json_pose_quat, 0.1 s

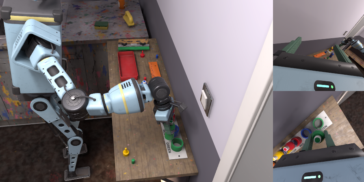R 490 -619 1025, 24 -16 -96, -54 -84 1, 37. L 473 210 1312, 67 -73 -11, -72 -68 13, 110. Base. Camera 178 -1293 1898, 18 72 -68, 97 -24 0
{"right": {"position": [0.490, -0.619, 1.025], "rotation": [0.045, 0.949, -0.278, 0.140], "gripper": 0.037}, "left": {"position": [0.473, 0.210, 1.312], "rotation": [0.308, 0.700, -0.252, 0.593], "gripper": 0.110}, "base": [0.000, 0.000, 0.000]}

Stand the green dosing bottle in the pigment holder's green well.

{"right": {"position": [0.500, -0.626, 1.025], "gripper": 0.035}, "left": {"position": [0.472, 0.211, 1.313]}}
